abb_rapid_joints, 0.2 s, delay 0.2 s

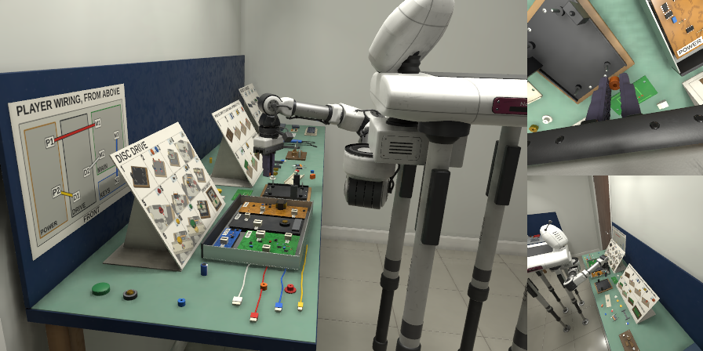R joints 101 105 -68 122 -65 99 -129, 536 -217 917, -1 1 -100, 42 91 1, 13. Torso joints 480. Base. Camera 360 1076 1312, 14 -94 -30, -99 -15 2
MoveAbsJ [101.1,105.5,-68.5,121.9,-64.7,99.3,-129.1], vmax, fine, tool0;
g_MoveTo 13.3;
Set_torso [479.9];
Set_base [0.0,0.0,0.0];

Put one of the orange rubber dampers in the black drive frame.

MoveAbsJ [102.3,102.8,-72.2,123.6,-69.0,97.4,-130.3], vmax, fine, tool0;
g_MoveTo 0.0;
Set_base [0.0,0.1,0.0];
